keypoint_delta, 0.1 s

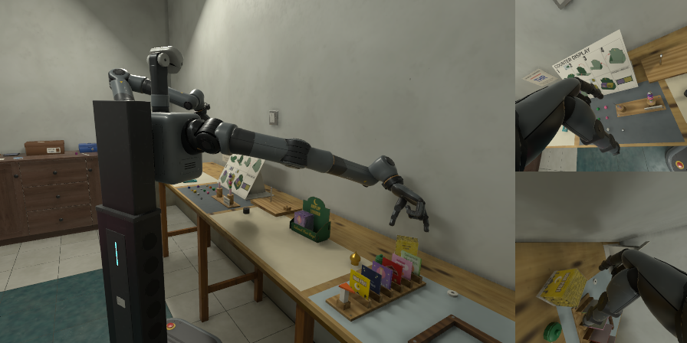R 516 384 958, -23 86 -46, 85 -5 -52, 60, tips 17 -6 124, 28 98 125, 6 44 75, -13 40 67. L -254 182 1574, -12 98 -17, -58 -21 -79, 60, tips 17 6 124, 28 -98 125, 6 -44 74, -13 -40 66. Base. Camera 518, 0 21 98, 100 -2 0

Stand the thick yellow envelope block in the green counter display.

R501517500499501502507499497t500500500m500500500r500500500 L500500499497498497502500504i500500500m500500499r500500499 B500500500
